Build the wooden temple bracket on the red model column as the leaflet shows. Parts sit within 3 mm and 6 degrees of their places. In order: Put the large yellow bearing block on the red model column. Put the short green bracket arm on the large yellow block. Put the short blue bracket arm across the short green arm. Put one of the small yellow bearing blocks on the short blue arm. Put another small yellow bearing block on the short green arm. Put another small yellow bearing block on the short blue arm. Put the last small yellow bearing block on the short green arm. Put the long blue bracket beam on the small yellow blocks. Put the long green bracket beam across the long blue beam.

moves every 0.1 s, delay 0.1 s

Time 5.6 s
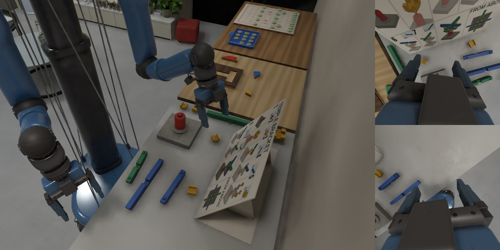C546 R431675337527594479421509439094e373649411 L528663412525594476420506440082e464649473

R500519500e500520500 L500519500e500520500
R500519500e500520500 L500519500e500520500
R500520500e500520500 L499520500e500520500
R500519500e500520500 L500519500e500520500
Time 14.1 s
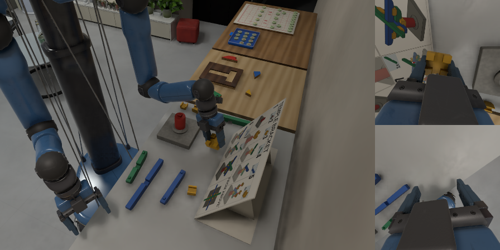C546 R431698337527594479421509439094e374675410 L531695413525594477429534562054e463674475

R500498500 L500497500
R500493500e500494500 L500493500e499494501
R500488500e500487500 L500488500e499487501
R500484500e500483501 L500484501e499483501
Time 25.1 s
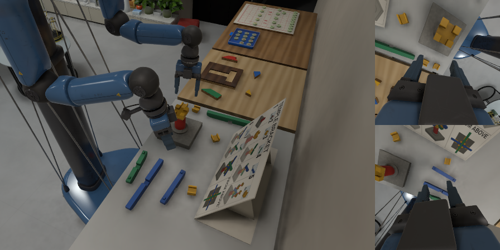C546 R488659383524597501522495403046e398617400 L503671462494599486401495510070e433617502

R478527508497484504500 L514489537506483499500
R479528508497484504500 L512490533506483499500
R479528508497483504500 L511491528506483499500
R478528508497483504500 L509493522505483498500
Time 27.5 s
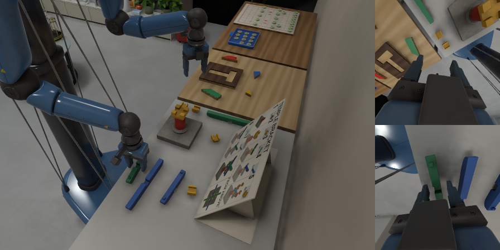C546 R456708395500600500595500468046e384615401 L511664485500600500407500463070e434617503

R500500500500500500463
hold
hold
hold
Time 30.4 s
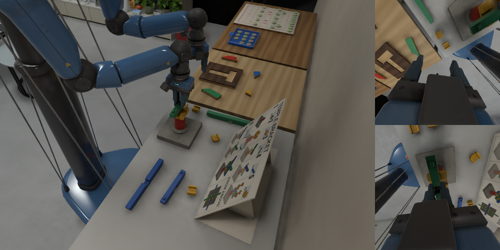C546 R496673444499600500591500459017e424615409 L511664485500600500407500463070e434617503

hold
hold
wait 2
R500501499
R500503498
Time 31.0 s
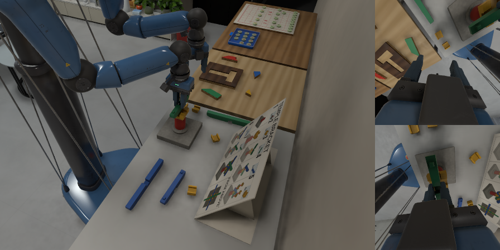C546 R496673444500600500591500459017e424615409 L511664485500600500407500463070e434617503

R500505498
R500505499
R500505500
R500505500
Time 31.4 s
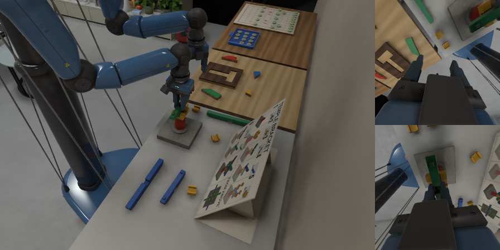C546 R496675443499600500591500459017e424615409 L511664485500600500407500463070e434617503

R500505500
R500505500
R500503500
hold
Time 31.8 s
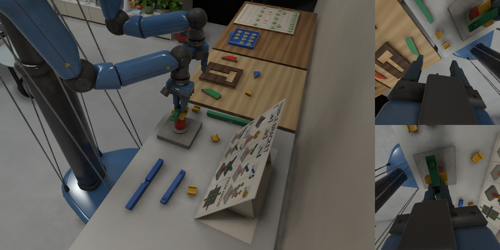C546 R496678443499600500591500459017e424615409 L511664485500600500407500463070e434617503

hold
R500500500500500500529
hold
hold
hold
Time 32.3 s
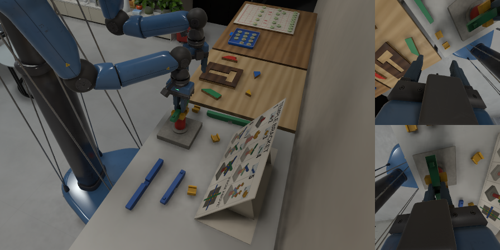C546 R496678443500600500591500459024e424615409 L511664485500600500407500463070e434617503

hold
hold
R499497500
R499489500
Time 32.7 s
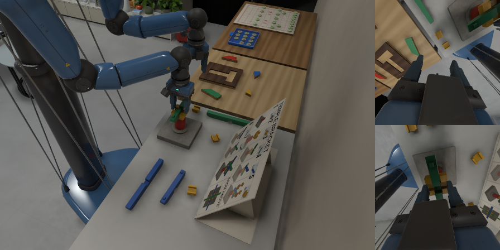C546 R496678443500600500591500459046e424615409 L511664485500600500407500463070e434617503

R499482495
R495478478500501500500
R491479461
R490484452500502500500
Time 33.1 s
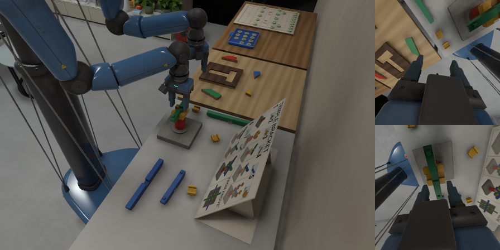C546 R495670436500600500591500459046e422615407 L511664485500600500407500463070e434617503

R491492448
R493505448500501500500
R494516449500502500500
R495524451499502500500
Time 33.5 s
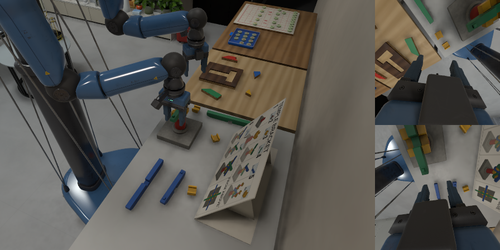C546 R492669414500600501590501456046e414617401 L511664485500600500407500463070e434617503

R496529454
R495531455499501500500
R495532455499502500500
R495532456
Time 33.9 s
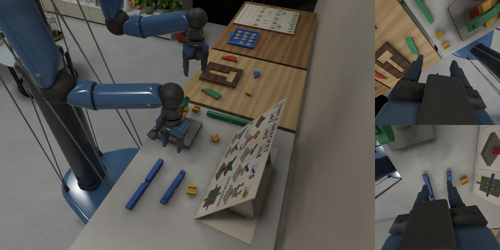C546 R490682393500600501589501454046e411617399 L511664485500600500407500463070e434617503

R495531457499501500500
R495530458499502500500
R495528461
R496521470500501499500
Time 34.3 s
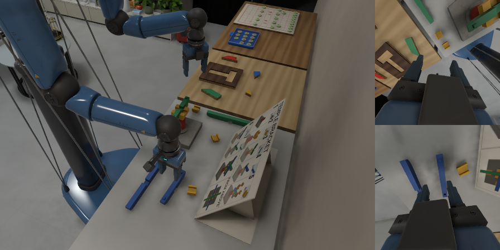C546 R488695375499600501588501452046e414617396 L511664485500600500407500463070e434617503

R497514480500501499500
R498507490499501500500
R500502497
hold
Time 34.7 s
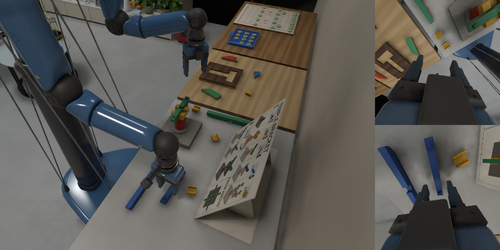C546 R487700367500600500587500451046e417616394 L511664485500600500407500463070e434617503

hold
R501510501
R501519501
R501518501
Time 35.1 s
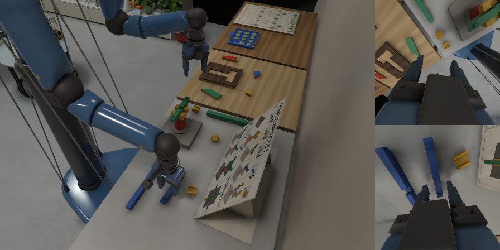C546 R488704367500600500587500451046e418616394 L511664485500600500407500463070e434617503

R501513500
hold
R500501500
hold
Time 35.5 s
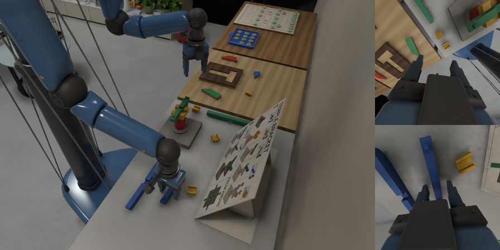C546 R488708367500600500587500451046e420616393 L511664485500600500407500463070e434617503

hold
R499500500500500500462
hold
hold
hold
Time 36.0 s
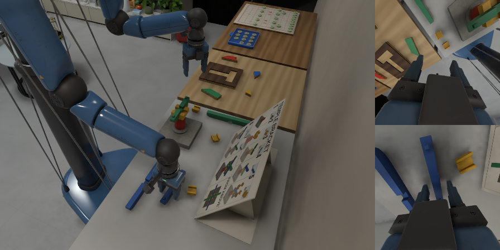C546 R488708367500600500587500451046e420616393 L511664485500600500407500463070e434617503

hold
hold
hold
hold
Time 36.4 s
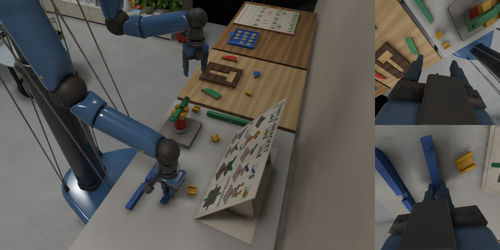C546 R488708367500600500587500451017e420616393 L511664485500600500407500463070e434617503

R500498500
R500489500
R501480503500501500500
R502477514500507500500
R504477525500514500500
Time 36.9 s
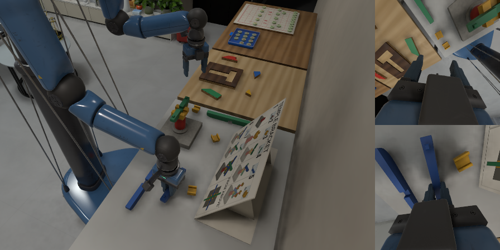C546 R488704368500600500587500450017e418616394 L511664485500600500407500463070e434617503

R503476532500517500500
R502474533500517500500
R500473533501518500500
R500473532501518500500
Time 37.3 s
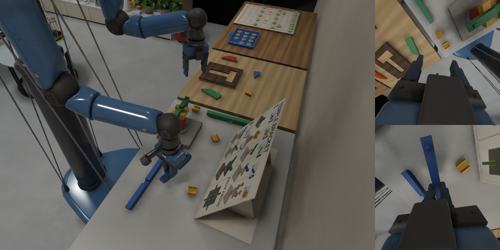C546 R489693381500600499573499431017e413617397 L511664485500600500407500463070e434617503

R498473531501517500500
R497472531501517500500
R497473531500517500500
R497473532500517500500
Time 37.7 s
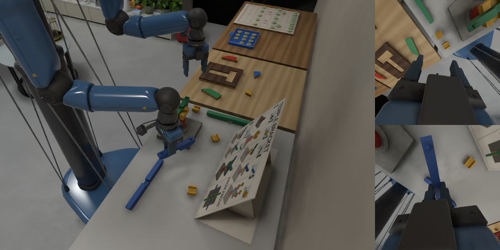C546 R488681395500600500552500414017e408617399 L511664485500600500407500463070e434617503

R497475533501517500500
R497477533501517500500
R497478534501518501500
R498481536500518501500
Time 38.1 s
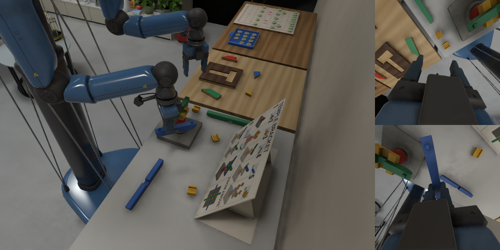C546 R486669409501600500527499404017e407617400 L511664485500600500407500463070e434617503

R500487539500517500500
R503493540501517500500
R505500540501517500500
R507506539500518500500
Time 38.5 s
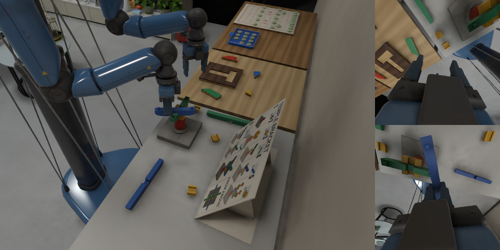C546 R486663426500600500501500400017e411617402 L511664485500600500407500463070e434617503

R508510534500518500500
R509512528501517500500
R507511520501517499500
R505509514501516499500
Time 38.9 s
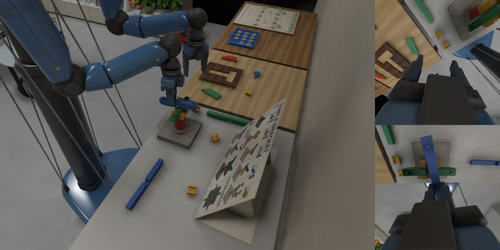C546 R489667442500600499474499403017e418616406 L511664485500600500407500463070e434617503

R503505507500510500500
R501501502500503500500
hold
hold
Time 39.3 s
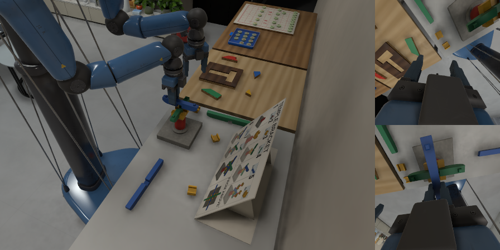C546 R490670446500600500459500409017e420616408 L511664485500600500407500463070e434617503

hold
R499502500
R499504501
R499505501
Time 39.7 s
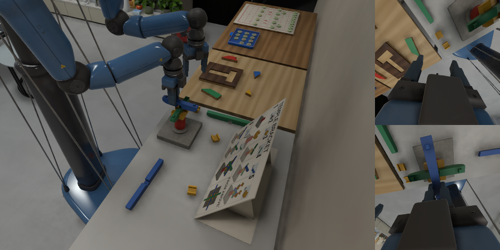C546 R490671446500600500460500409017e420616408 L511664485500600500407500463070e434617503

R500505500
R500505500
R500505500
R500505500
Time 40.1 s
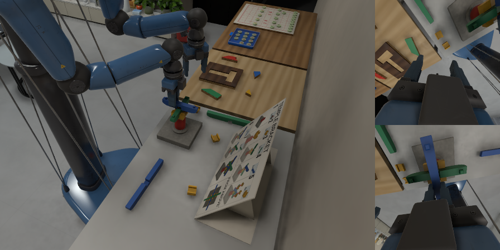C546 R490673446500600500460500409017e419616408 L511664485500600500407500463070e434617503

R500505500
R500505500
R499505500
R500505500
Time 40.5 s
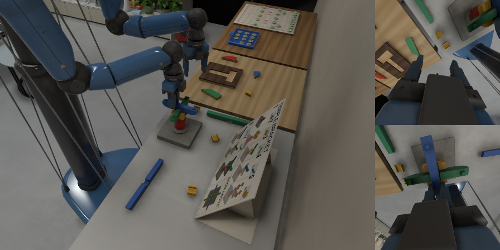C546 R490675446500600500460500409017e420616408 L511664485500600500407500463070e434617503

R500505500
R500505500
R500505500
hold
